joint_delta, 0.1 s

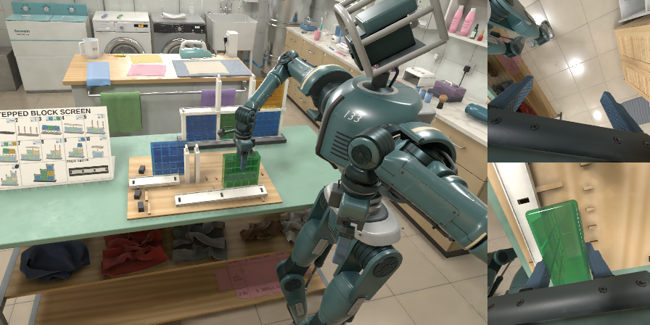R joints 62 93 -96 127 -112 62 38, 267 -386 118, 0 0 -100, 4 -100 0, 50. L joints 124 88 -94 144 -65 106 -156, 238 302 373, 0 -1 -100, 57 82 -1, 110. Torso joints 480. Base. Camera 588 738 855, -24 -81 -53, -97 24 7

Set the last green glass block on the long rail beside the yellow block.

R501502502505500503502490 L500501500500500500499500 B500500500
